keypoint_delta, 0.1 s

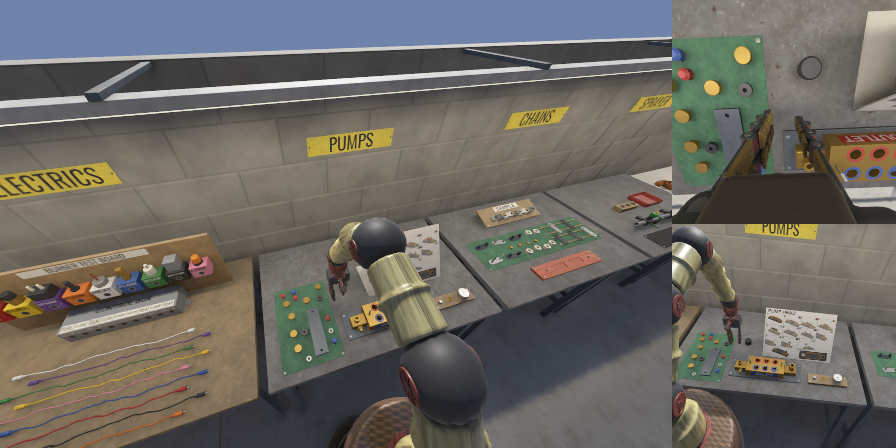R 12 956 532, 1 100 0, 96 -1 29, 35. Base. Camera 1056, 0 69 72, 100 0 0

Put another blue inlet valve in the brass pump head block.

R445503513498501501498501501 B500500500
